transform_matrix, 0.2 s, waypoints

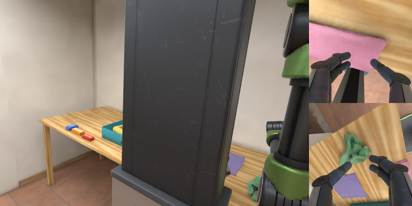R 477 -230 202, 17 0 -98, -92 34 -16, 38, tips 0 -28 146, 12 27 147, -12 27 147. L 395 2 102, 0 4 -100, 12 -99 -4, 43, tips 0 31 145, 12 -30 147, -12 -29 147. Base. Camera -430 -157 636, 81 54 -23, 56 -82 6
right matrix: -0.338 -0.925 0.174 0.477 -0.939 0.343 0.000 -0.230 -0.060 -0.163 -0.985 0.202; gripper: 0.038; thumb: 0.000 -0.028 0.146; index: 0.012 0.027 0.147; middle: -0.012 0.027 0.147
left matrix: 0.993 0.119 -0.002 0.395 0.119 -0.992 0.043 0.002 0.003 -0.043 -0.999 0.102; gripper: 0.043; thumb: 0.000 0.031 0.145; index: 0.012 -0.030 0.147; middle: -0.012 -0.029 0.147
base: 0.000 0.000 0.000

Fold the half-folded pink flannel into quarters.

right matrix: -0.338 -0.925 0.174 0.477 -0.939 0.343 0.001 -0.231 -0.061 -0.163 -0.985 0.202
left matrix: 1.000 0.010 0.001 0.388 0.010 -0.998 0.065 -0.035 0.001 -0.065 -0.998 0.079; index: 0.012 -0.029 0.147; middle: -0.012 -0.030 0.147
